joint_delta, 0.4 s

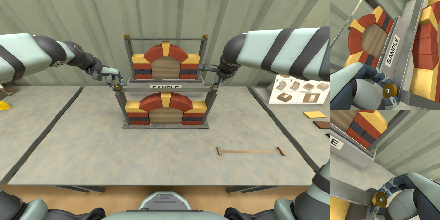R joints 156 13 26 95 49 -22 2, 562 -238 288, -1 -1 -100, 89 -45 0, 23, tips 14 21 105, 20 58 106, 5 57 106, -8 36 47. L joints 155 29 20 91 18 -36 -49, 564 227 289, 0 1 -100, -85 53 1, 23, tips 12 -22 104, 20 -57 106, 5 -58 105, -9 -36 48. Torso joints 722. Base. Head 0 48. Camera 134 0 603, 67 0 -74, 0 -100 0

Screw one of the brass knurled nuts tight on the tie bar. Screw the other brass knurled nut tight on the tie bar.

R388298428282707284743486t500501500i500498500m500499499r500499501 L375505505299307184224485t500499500i500502500m500501500r501500501 T501 B500500500
